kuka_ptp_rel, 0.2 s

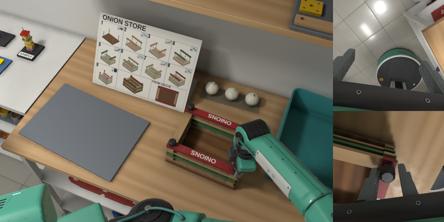R joints 61 135 -76 131 -79 72 110, 191 -584 130, 0 1 -100, -92 38 0, 33. L joints 99 42 -89 88 97 -98 46, 646 251 212, 0 0 -100, 0 -100 0, 110. Torso joints 617. Base. Camera -114 -180 1060, 52 -25 -81, -40 -91 2

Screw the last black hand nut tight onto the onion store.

R: PTP_REL {A1 1.96, A2 -0.30, A3 -0.42, A4 0.16, A5 -0.60, A6 1.82, A7 -22.68}
